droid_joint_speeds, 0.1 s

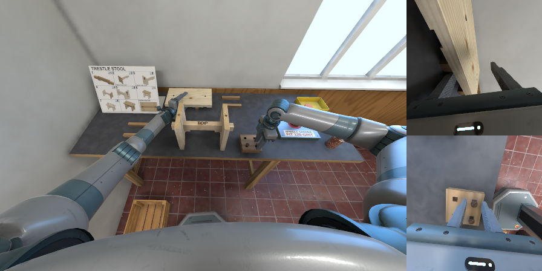R joints 57 58 -76 112 68 -83 -31, 514 -339 56, 0 0 -100, -100 10 0, 40. L joints 46 10 -47 41 154 -12 157, 915 62 59, 84 -52 -17, 19 -2 98, 90. Torso joints 836. Base. Head -4 54. Camera 130 -7 701, 58 -4 -81, -7 -100 0

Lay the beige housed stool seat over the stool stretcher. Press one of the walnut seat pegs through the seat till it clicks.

[-0.01, 0.02, 0.00, -0.02, 0.03, 0.06, -0.04, 1.00, 0.00, 0.01, -0.01, 0.01, 0.00, 0.00, 0.01, 0.61, 0.003, 0.000, 0.000, 0.00, 0.00, 0.00]
